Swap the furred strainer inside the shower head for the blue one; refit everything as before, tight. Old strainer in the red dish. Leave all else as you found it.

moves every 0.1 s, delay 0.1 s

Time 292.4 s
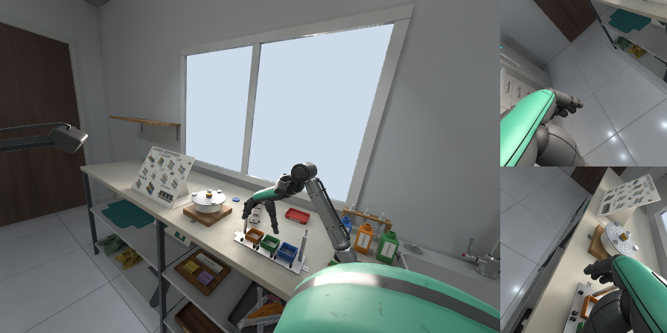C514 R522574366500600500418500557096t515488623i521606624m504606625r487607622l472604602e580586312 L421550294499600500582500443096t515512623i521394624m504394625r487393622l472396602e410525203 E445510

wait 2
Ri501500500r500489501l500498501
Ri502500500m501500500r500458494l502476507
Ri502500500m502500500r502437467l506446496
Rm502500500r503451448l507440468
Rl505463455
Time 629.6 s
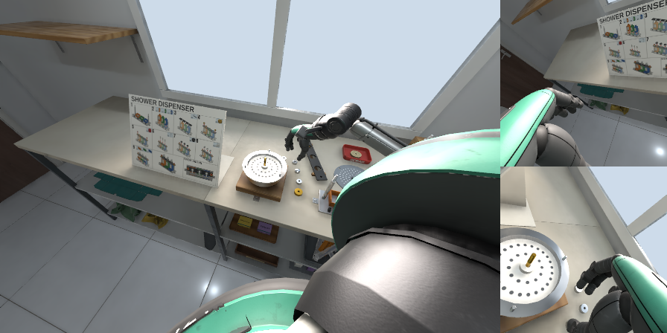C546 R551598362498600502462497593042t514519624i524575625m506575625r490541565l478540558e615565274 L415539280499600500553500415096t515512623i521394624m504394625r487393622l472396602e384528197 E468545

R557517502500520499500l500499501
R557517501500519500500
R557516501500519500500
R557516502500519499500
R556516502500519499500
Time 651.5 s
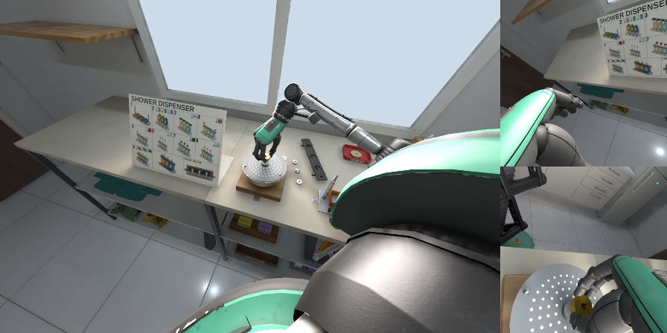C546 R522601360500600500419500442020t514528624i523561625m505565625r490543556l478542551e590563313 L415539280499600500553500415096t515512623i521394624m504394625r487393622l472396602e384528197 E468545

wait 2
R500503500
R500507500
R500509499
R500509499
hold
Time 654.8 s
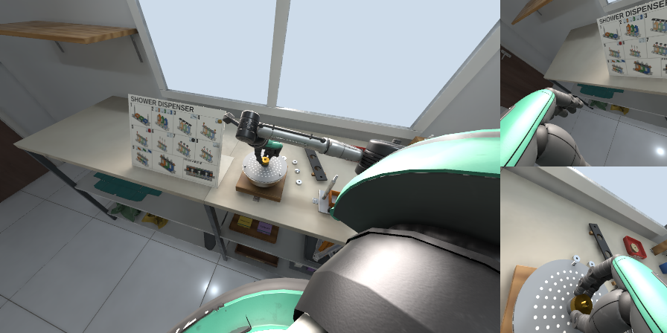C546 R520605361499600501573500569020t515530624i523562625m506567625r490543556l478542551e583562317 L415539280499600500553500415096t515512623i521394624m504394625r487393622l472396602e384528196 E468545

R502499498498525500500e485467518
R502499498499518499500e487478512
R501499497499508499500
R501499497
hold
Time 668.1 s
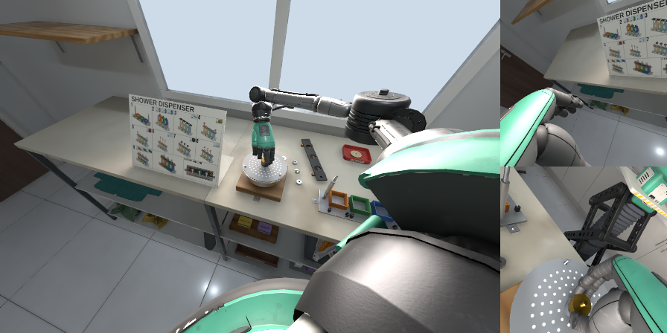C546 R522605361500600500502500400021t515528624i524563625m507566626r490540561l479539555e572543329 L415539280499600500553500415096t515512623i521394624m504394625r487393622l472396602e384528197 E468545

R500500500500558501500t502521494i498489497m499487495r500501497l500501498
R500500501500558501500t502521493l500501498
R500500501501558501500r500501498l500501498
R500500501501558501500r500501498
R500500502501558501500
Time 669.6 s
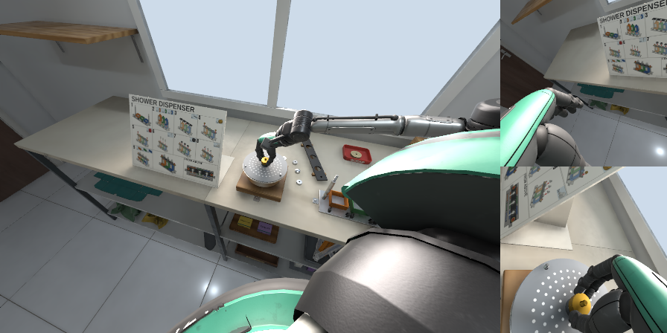C546 R521606361500600499448501585021t516529624i524563625m507566626r489543556l478542551e610534304 L415539280499600500553500415096t515512623i521394624m504394625r487393622l472396602e385528197 E468545

R501500501500556500500
R501499501500558499500e464515532
R501500501500558499500
R501500501500558499500
R502499500500558499500e456515525
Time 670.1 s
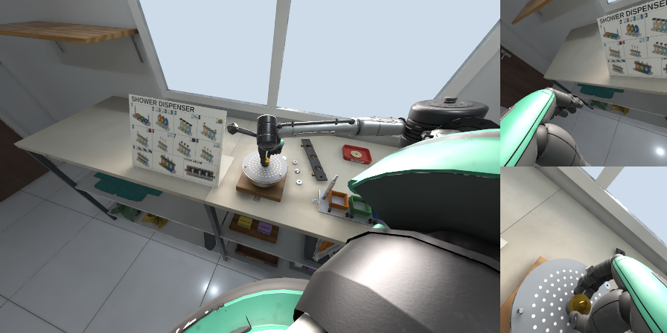C546 R521606361499600500541500591021t516528624i524562625m507565626r489543556l478542551e596541317 L415539280499600500553500415096t515512623i521394624m504394625r487393622l472396602e384528197 E468545

R502499500500558499500
R501499500500546499500
R501499499500524499500
R501499499500507500500
hold
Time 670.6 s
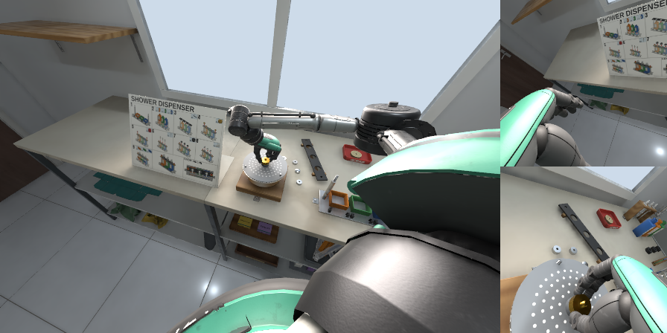C546 R521606361500600500591500542021t515528624i524562625m507565626r489543556l478542551e578548325 L415539280499600500553500415096t515512623i521394624m504394625r487393622l472396602e385528197 E468545

hold
R500499499500498500500t500516496i499493498m499491497
R500499499500495500500t500505499i500498499m500497499
R500499499500488500500t500499500i500501500m500501500
R500499499500480500500t500499500i500501500
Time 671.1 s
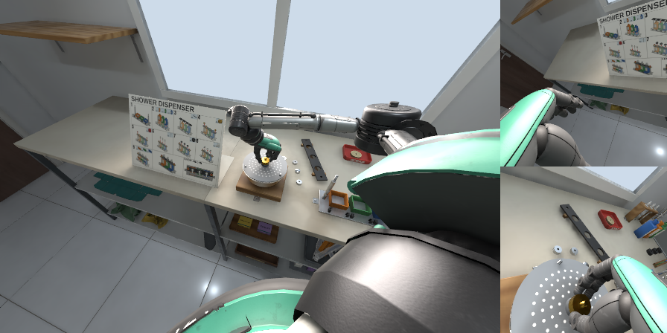C546 R521606361500600500589500545023t516527624i524563625m506566626r489543556l478542551e578548325 L415539280499600500553500415096t515512623i521394624m504394625r487393622l472396602e384528197 E468545

R500500499500465500500t499498500i500501500m500502500
R500500499500452500500t499498500i500502500m500502500
R501500499500444500500t499495500i500507500m500505500r500499501l500499501
R501499498500442500500t499491499i499511499m500508499r500500503l500500503
R501499498500442500500t499494500i499508500m500506499r500498505l500499504
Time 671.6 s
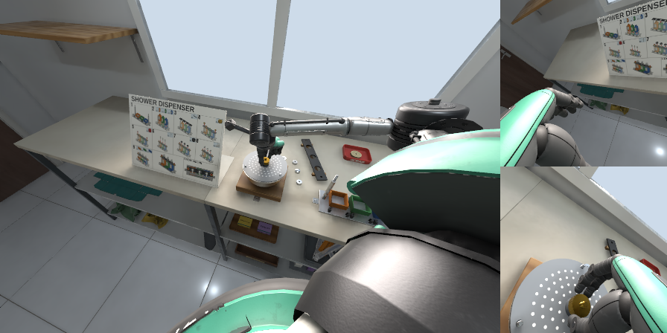C546 R521606362500600500537500593033t515522624i524569625m506571626r490542557l478541552e592543319 L415539280499600500553500415096t515512623i521394624m504394625r487393622l472396602e384528197 E468545

R500500498500443501500t500497500i500504500r500499503l502497504
R500500499500445501500r501497504l501498504
R501500499500447501500t500501500r501498504l501499503
R502499500500452501500l500500503
R502499501500457501500r500500502
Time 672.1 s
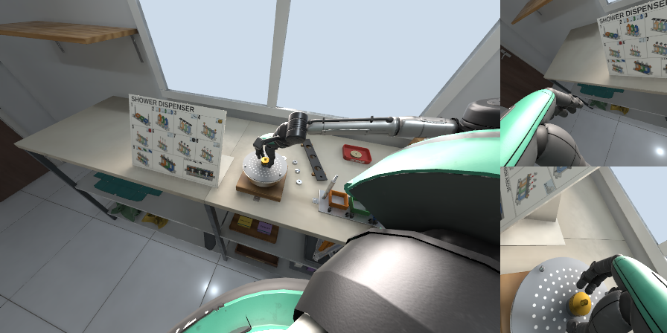C546 R521606361501600499446501584043t515518624i524575625m506576625r491539564l479539558e608535306 L415539280499600500553500415096t515512623i521394624m504394625r487393622l472396602e384528197 E468545

R501498502500460501500
R501499502500462501500r499501501
R501499502500461501500
R501500501500458500500
R500500500500454500500
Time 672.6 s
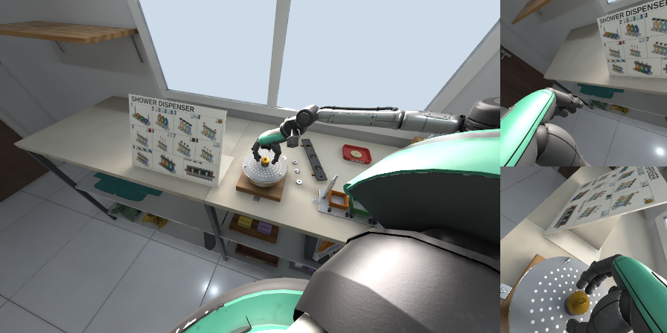C546 R522606361501600500405501530042t515518624i524575625m506576625r490540565l478539559e609535305 L415539280499600500553500415096t515512623i521394624m504394625r487393622l472396602e384528197 E468545

R500500500500449500500e476507525
R500500500500445500500
R499498501500443500500
R500501499499442499500
R500500500500442499500
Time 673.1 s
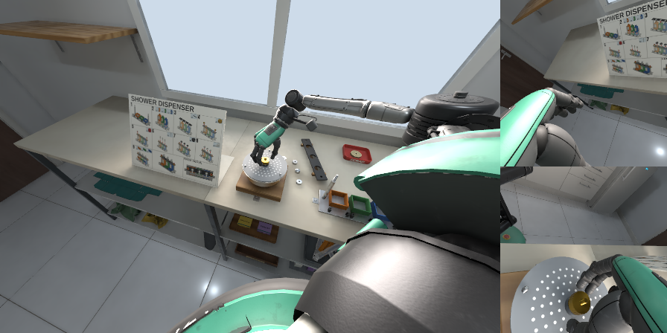C546 R522605361500600500418500442042t515518624i524575625m506576625r490540566l478539559e596539317 L415539280499600500553500415096t515512623i521394624m504394625r487393622l472396602e384528197 E468545

R500500501500442499500
R500499501500443499500
R500500501500443499500e459500516
R500500500500442498500
R500499501501446498500
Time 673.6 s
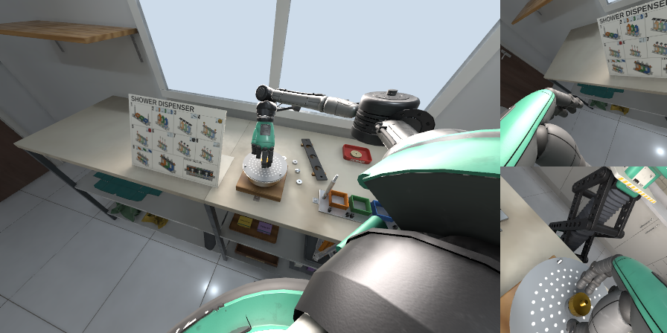C546 R522605361498600499504499400042t515518624i524575625m506576625r490540566l478539559e575543327 L415539280499600500553500415096t515512623i521394624m504394625r487393622l472396602e384528197 E468545

R500499500501464499500
hold
hold
R501500501500500499500
hold
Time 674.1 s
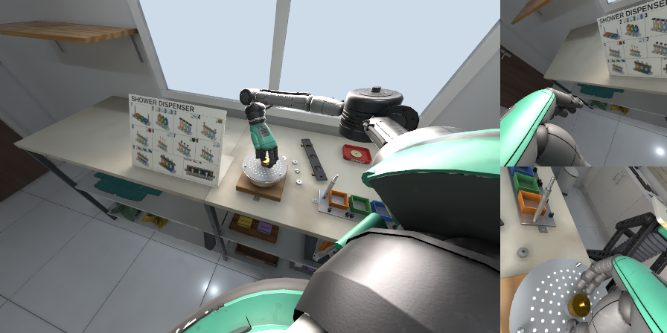C546 R522605361499600500544500410042t515518624i524575625m506576625r490540566l478539559e568542330 L415539280499600500553500415096t515512623i521394624m504394625r487393622l472396602e384528197 E468545

hold
hold
Rt500505500i500495500m500496500
hold
R500500500i500495500m500496500
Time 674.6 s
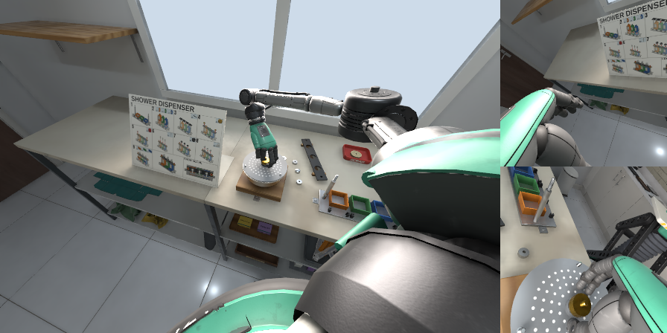C546 R522605361500600500544500410038t515521624i524573625m506573625r490540566l478539559e568542330 L415539280499600500553500415096t515512623i521394624m504394625r487393622l472396602e384528197 E468545

Rt500504500i500496500m500496500
Ri500496500m500496500
Rt500504500i500496500m500496500
Rt500504500i500495500m500496500
Rt500504500i500495500m500501500
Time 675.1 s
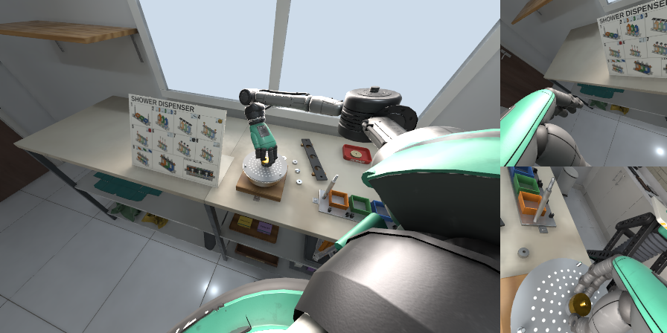C546 R522605361500600500544500410026t515526624i524566625m506568625r490540566l478539559e568542330 L415539280499600500553500415096t515512623i521394624m504394625r487393622l472396602e384528197 E468545

Rt500499500i500495500m500501500
R500500500t500504499i499499499m500497499
Rt501512497i499495498m500493498r500500498l501500498
Rr500500497
R500500500500505500500t501513496i499494498m500493498l501501497
R500500500500513500500t501514496i499494498r500500497
R500500499501526500500t501515496i499493498m499492497r500500497l501500498
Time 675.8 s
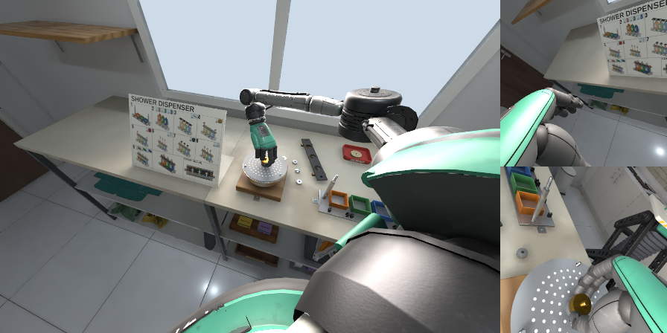C546 R522605361500600500540500408022t515529624i524563625m507567625r490540563l479540557e568542330 L415539280499600500553500415096t515512623i521394624m504394625r487393622l472396602e384528197 E468545

R500500499501542500500l500500498e519499495
R500500499500553501500t502515496m499491497r500501497l500500498
R500500500500557501500i498493498l500500498
R500500500501557501500t502517495i498491498m500490497r500501497l500501498
R500500500501558501500t501519494i498490497m500489497l500501498
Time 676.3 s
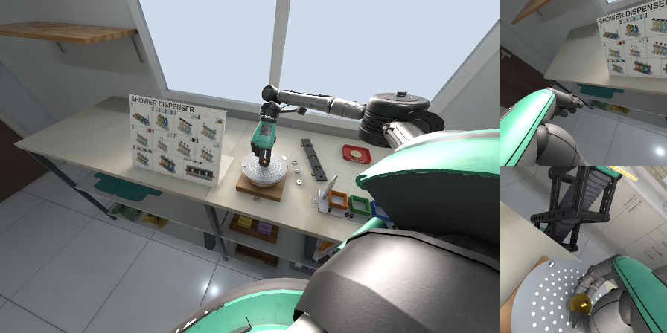C546 R522606361501600500463500407021t516529624i524564625m506567625r490541559l479540554e579543326 L415539280499600500553500415096t515512623i521394624m504394625r487393622l472396602e384528197 E468545

R500500500501558501500r500501498l500501498e546488475
R500500501500558501500m499489496
R500500501501557501500r500501499l500501499
R500500502501557501500
R500500502501554501500
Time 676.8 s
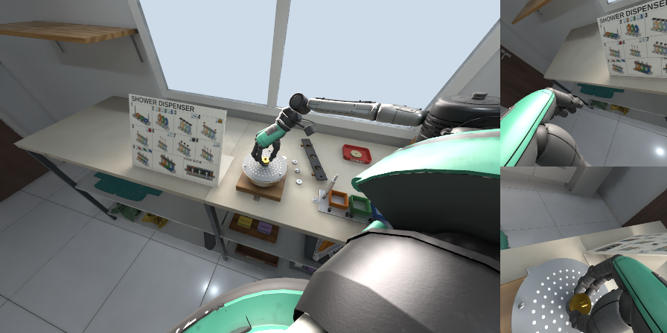C546 R522605361501600499402501481021t516529624i524563625m506567625r490542556l478542551e600538314 L415539280499600500553500415096t515512623i521394624m504394625r487393622l472396602e384528197 E468545

R500500502501548501500
R500500502501542500500
R500500502501539500500
R501500501501538500500
R501500501501540500500
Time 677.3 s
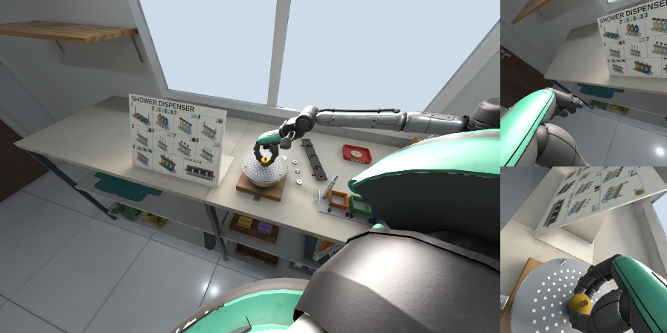C546 R521606360500600499417501556021t516529624i524563625m506567625r490542556l478542551e609534304 L415539280499600500553500415096t515512623i521394624m504394625r487393622l472396602e384528197 E468545

R501500502501542500500
R501500502500546499500
R501500502500551499500
R501500502500556499500e472514528
R501500502501558500500
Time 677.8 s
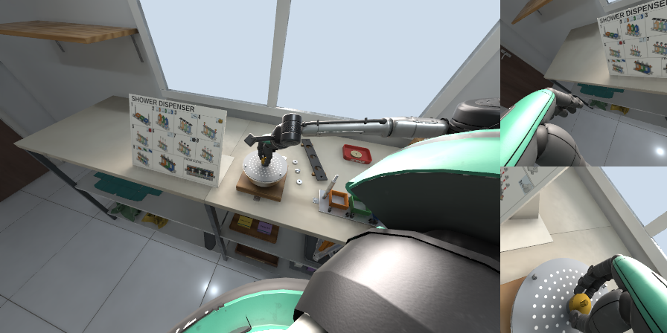C546 R521606361500600499482501598021t516529624i524563625m506567625r490542556l478542551e606536308 L415539280499600500553500415096t515512623i521394624m504394625r487393622l472396602e384528197 E468545

R502500502501558500500t499519494m500490496r500501500
R502500501500558499500e457515529
R502500501499558499500
R502500501499558499500
R502499500500546499500
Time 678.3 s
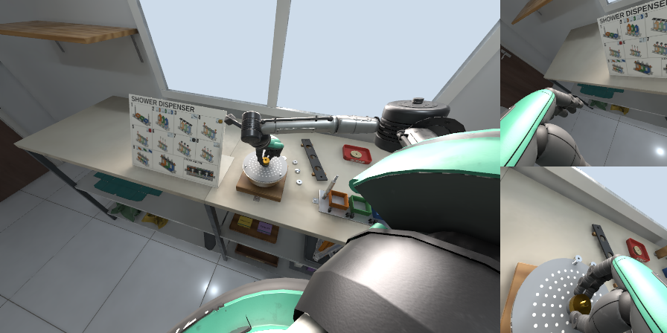C546 R521606361499600500573501568021t515529624i524562625m506566625r490543556l478542551e587544322 L415539280499600500553500415096t515512623i521394624m504394625r487393622l472396602e385528197 E468545

R502499499500525499500
hold
hold
R501499499500497500500t501516495i499494498m500493497
R500500499500495500500t500505498i500498499m500497499
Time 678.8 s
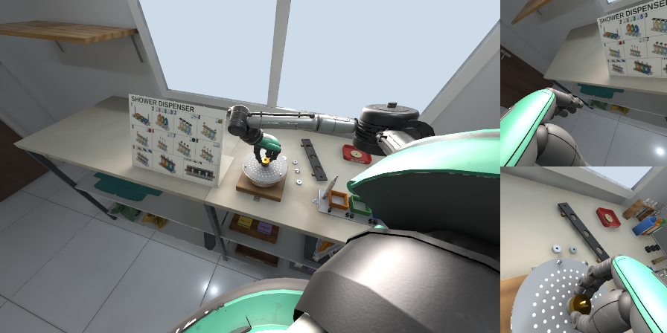C546 R521606362500600500591500541021t515529624i524562625m506566625r490543556l478542551e578548325 L415539280499600500553500415096t515512623i521394624m504394625r487393622l472396602e384528197 E468545

R500499499500488500500t500499500i500501500m500501500
R500499499500480500500t500499500i500501500m500501500
R500499499500465500500t499498500i500501500m500502500e525488491
R500500499500452500500t499498500i500502500m500502500
R501500499500444500500t499494500i500507500m500505500r500499501l500499501
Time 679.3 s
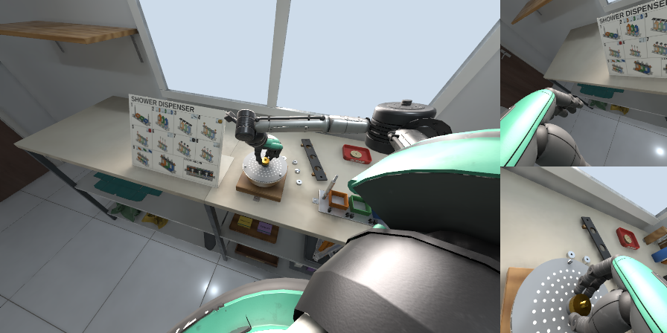C546 R521606362500600500570500571027t515526624i524565625m506569625r490543556l478542551e583546323 L415539280499600500553500415096t515512623i521394624m504394625r487393622l472396602e384529197 E468545

R501500498500442500500t499491500i500510500m500508500r500498504l500500503
R501499498500442501500t500494500m500505500l500499504
R501499498500442501500r500499507l501497504
R501499499500444501500l501498504
R500500499500447501500r500500504l501499504
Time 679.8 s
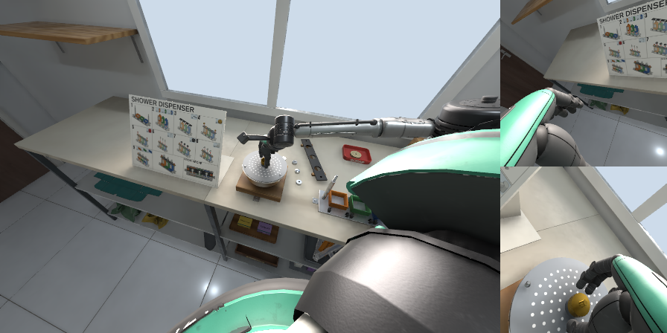C546 R521606361501600499479501598043t515518624i524575625m506576625r490540563l478539556e603538310 L415539280499600500553500415096t515512623i521394624m504394625r487393622l472396602e384529197 E468545

R501499500500452501500r500500502
R501499500501457501500
R501498501501460501500l500500501
R501499502500461501500r500500501
R501499502500461501500
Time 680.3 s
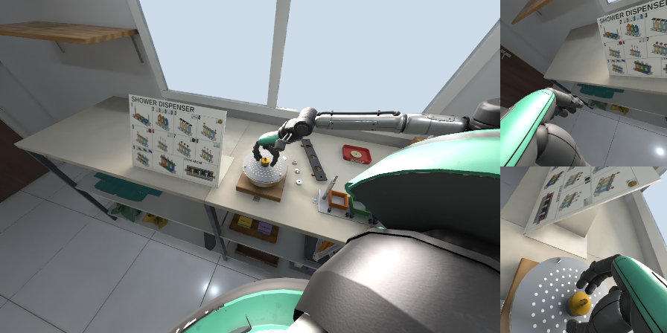C546 R521606361501600500416501555043t515518624i524575625m506576625r490540566l479539559e610534304 L415539280499600500553500415096t515512623i521394624m504394625r487393622l472396602e384529197 E468545

R501500501500458500500
R500500500500454500500
R500500500500449500500e476508525
R500500500500445500500
R499498501500443500500
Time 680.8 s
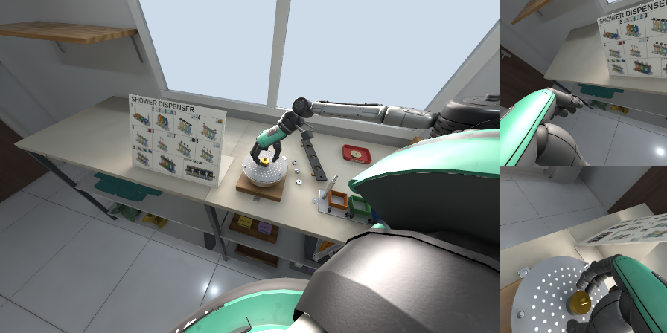C546 R522606361500600500402500479043t515518624i524575625m506576625r490540566l479539560e603537311 L415539280499600500553500415096t515512623i521394624m504394625r487393622l472396602e384528197 E468545

R499500500499442499500
R500500500499442499500
R500500500500442499500
R500499500500443499500
R500499501500443499500e460500515
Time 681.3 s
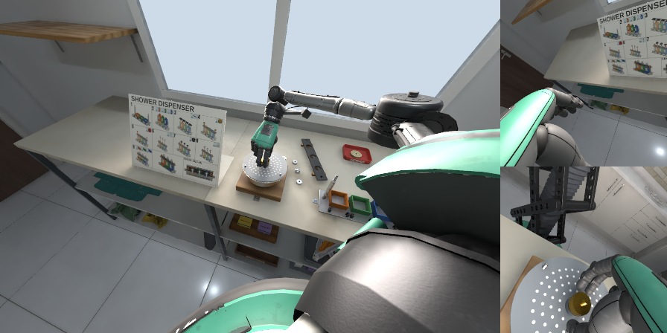C546 R522606361499600500465500406043t515518624i524575625m506576625r490540566l479539560e583542324 L415539280499600500553500415096t515512623i521394624m504394625r487393622l472396602e384528197 E468545

R501500501501442498500
R500500501501446498500
R500500500500464498500
R500500500500485499500
hold
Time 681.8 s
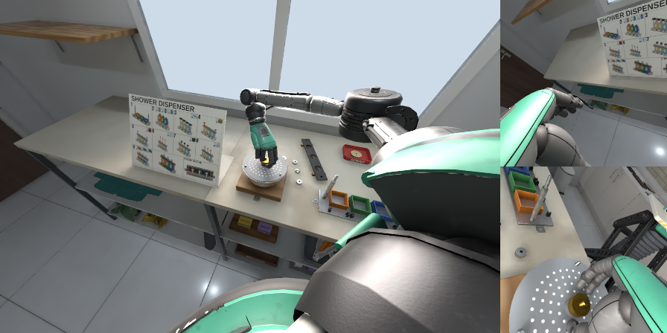C546 R522606361500600499543499410043t515518624i524575625m506576625r490540566l479539560e568542330 L415539280499600500553500415096t515512623i521394624m504394625r487393622l472396602e385528197 E468545

hold
hold
Rt500505500i499496500m500495500
hold
Rt500505500i500496500m500495500
Rt500504500i500496500m500495500
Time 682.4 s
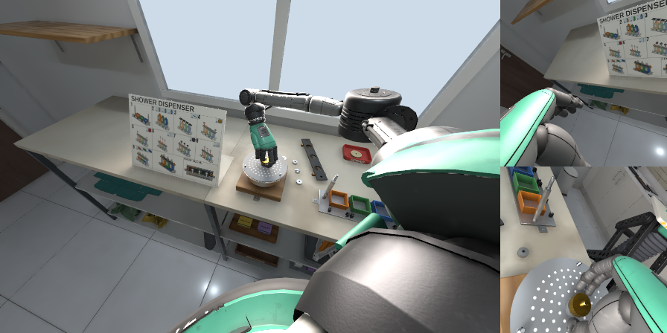C546 R522606361500600500544500410036t515521624i524572625m506572625r490540566l479539560e568542330 L415539280499600500553500415096t515512623i521394624m504394625r487393622l472396602e384528197 E468545

Rt500504500i500496500m500495500
Rt500504500i500496500m500495500
Rt500504500i500496500m500500499
Rt500504500i500496500m500501499
Rt500499500i500496500m500501500
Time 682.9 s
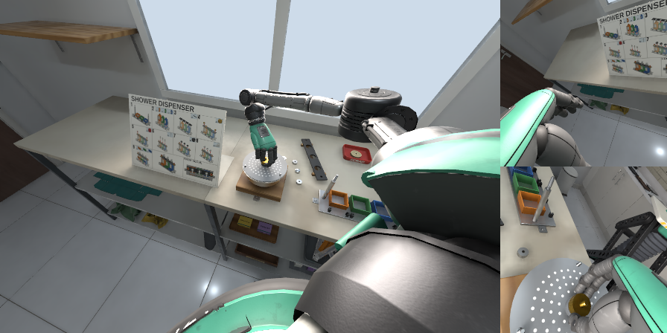C546 R522606361500600500544500410026t515526624i524566625m506567626r490540566l479539560e568542330 L415539280499600500553500415096t515512623i521394624m504394625r487393622l472396602e384528197 E468545

Rt500501500i500501500
Rt501509498i499497499m500496499r500500499l500500499
Rt501516496i499494498m500493498r500500497l501500497
R500500500500504500500t501513497m500494498
R500499500500512500500t501514496i499493498m500493498r500500497l501501497
R501499499501526500500r500500497l501501497e510499498
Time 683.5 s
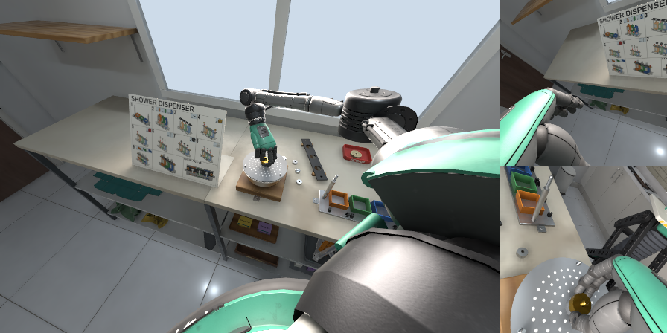C546 R522606361500600500540500409022t515529624i524564625m506568625r490540563l479539557e568542329 L415539280499600500553500415096t515512623i521394624m504394625r487393622l472396602e384528197 E468545

R501500499501542500500
R501500499500553501500m499493497r500500497l500500498
R500500499500557501500t501515496l500500498
R500500500500558501500t502517495i499492498m499492497r499500497l500500498e543495482
R500500500500558501500t502519494i499491497m500490497l500501498
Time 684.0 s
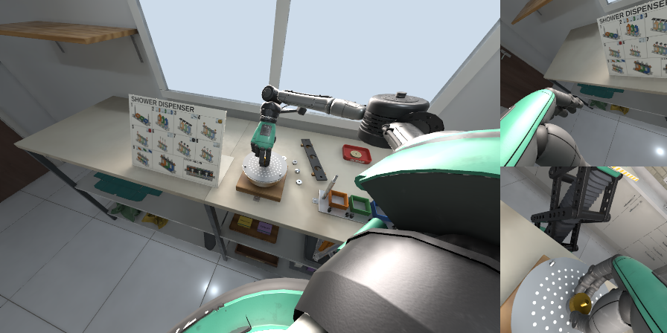C546 R522606361501600500463500407022t515529624i524564625m506568625r491540559l479540553e579543326 L415539280499600500553500415096t515512623i521394624m504394625r487393622l472396602e384528197 E468545

R500500500501558501500i499490497r500501498
R500500500501558501500i498490497m500490496l500501499
R500500501501558501500r500501499
R500500501501557501500
R500500501501554501500
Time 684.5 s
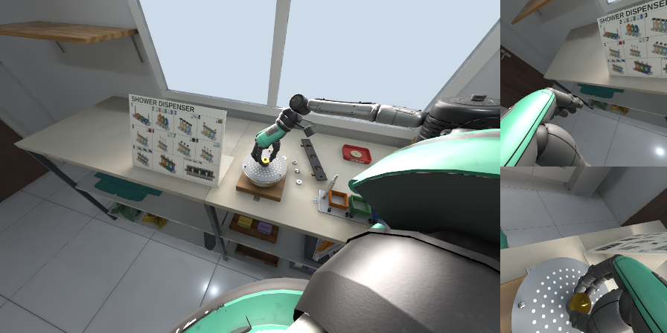C546 R522606361501600500402501482021t516530624i524564625m507568625r490541557l478541551e600539313 L415539280499600500553500415096t515512623i521394624m504394625r487393622l472396602e384528197 E468545

R500500502501547501500r500501499
R500499502501542501500
R500499501501539500500
R500499501500538500500
R500499501500540500500
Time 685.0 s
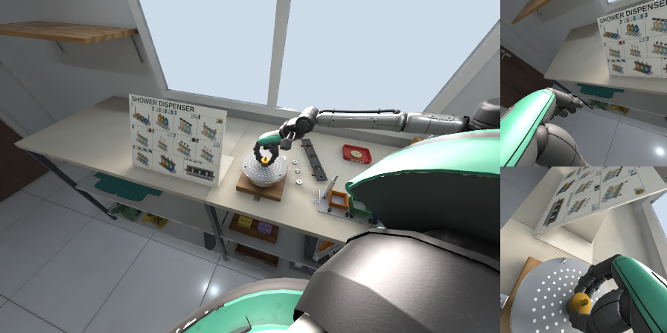C546 R521606360500600500417501556021t516530624i524564625m507567625r490542556l478541551e610534304 L415539280499600500553500415096t515512623i521394624m504394625r487393622l472396602e384528197 E468545

R500499501500542500500
R500499501501546500500
R500500502501551500500
R500499502501556500500e472513528
R501499502500558500500t500519494m499491497r499501499l500501500
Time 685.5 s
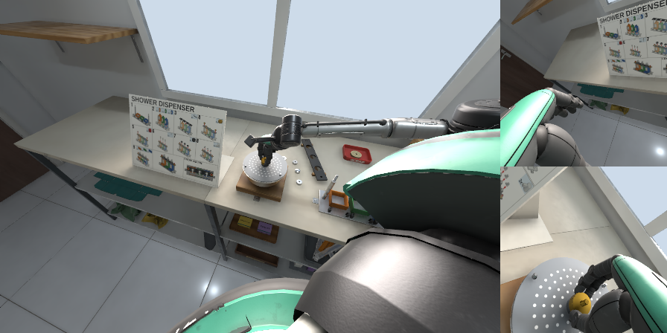C546 R521606361500600500482500598021t516530624i524564625m507567625r490542556l478541551e606537308 L415539280499600500553500415096t515512623i521394624m504394625r487393622l472396602e384528197 E468545

R501499502500558499500
R501499502500558499500
R502499501500559499500e455515525
R502500501500559500500
R502499500500546499500
